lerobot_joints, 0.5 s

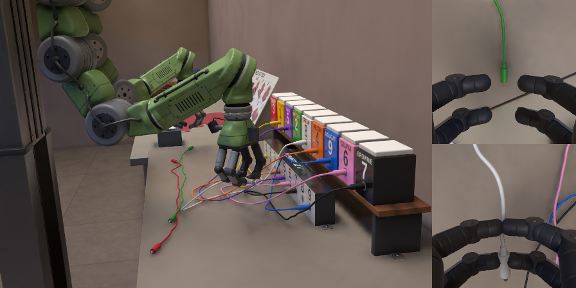R joints 17 -1 20 98 110 159 55, 440 -308 105, 0 -1 -100, 78 63 -1, 0, tips 18 -7 130, 18 5 131, -18 10 129, -18 -11 129. L joints 39 -10 31 91 121 147 54, 363 424 87, 0 0 -100, -88 47 0, 24, tips 18 20 131, 18 -20 130, -18 -19 131, -18 19 131. Torso joints 800. Base. Camera 288 -1287 447, 10 97 -24, 99 -12 -5
{"right_j1.pos": 16.8, "right_j2.pos": -1.2, "right_j3.pos": 20.4, "right_j4.pos": 97.7, "right_j5.pos": 110.2, "right_j6.pos": 158.5, "right_j7.pos": 54.6, "right_grip.pos": 0, "right_thumb_x.pos": 18.2, "right_thumb_y.pos": -6.9, "right_thumb_z.pos": 130.4, "right_index_x.pos": 18.4, "right_index_y.pos": 5.0, "right_index_z.pos": 130.7, "right_middle_x.pos": -18.4, "right_middle_y.pos": 10.0, "right_middle_z.pos": 128.6, "right_ring_x.pos": -18.4, "right_ring_y.pos": -10.8, "right_ring_z.pos": 128.8, "left_j1.pos": 38.9, "left_j2.pos": -9.9, "left_j3.pos": 30.9, "left_j4.pos": 91.3, "left_j5.pos": 121.0, "left_j6.pos": 146.7, "left_j7.pos": 53.9, "left_grip.pos": 19, "left_thumb_x.pos": 18.4, "left_thumb_y.pos": 19.6, "left_thumb_z.pos": 130.8, "left_index_x.pos": 18.4, "left_index_y.pos": -19.9, "left_index_z.pos": 130.3, "left_middle_x.pos": -18.4, "left_middle_y.pos": -19.4, "left_middle_z.pos": 130.6, "left_ring_x.pos": -18.4, "left_ring_y.pos": 19.4, "left_ring_z.pos": 130.8, "t1.pos": 800.1, "forward.pos": 0.0, "left.pos": 0.0, "turn_left.pos": 0.0}

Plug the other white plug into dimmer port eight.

{"right_j1.pos": 10.2, "right_j2.pos": 7.3, "right_j3.pos": 16.6, "right_j4.pos": 90.5, "right_j5.pos": 118.0, "right_j6.pos": 150.2, "right_j7.pos": 46.9, "right_grip.pos": 0, "right_thumb_x.pos": 18.3, "right_thumb_y.pos": 13.0, "right_thumb_z.pos": 114.2, "right_index_x.pos": 18.4, "right_index_y.pos": -24.5, "right_index_z.pos": 103.2, "right_middle_x.pos": -18.4, "right_middle_y.pos": -17.9, "right_middle_z.pos": 106.8, "right_ring_x.pos": -18.4, "right_ring_y.pos": 17.2, "right_ring_z.pos": 106.9, "left_j1.pos": 38.9, "left_j2.pos": -9.9, "left_j3.pos": 30.9, "left_j4.pos": 91.3, "left_j5.pos": 121.0, "left_j6.pos": 146.7, "left_j7.pos": 53.8, "left_grip.pos": 19, "left_thumb_x.pos": 18.0, "left_thumb_y.pos": 19.8, "left_thumb_z.pos": 131.2, "left_index_x.pos": 18.4, "left_index_y.pos": -20.0, "left_index_z.pos": 130.3, "left_middle_x.pos": -18.4, "left_middle_y.pos": -19.3, "left_middle_z.pos": 130.6, "left_ring_x.pos": -18.4, "left_ring_y.pos": 19.2, "left_ring_z.pos": 130.9, "t1.pos": 800.1, "forward.pos": 0.1, "left.pos": 0.0, "turn_left.pos": 0.0}
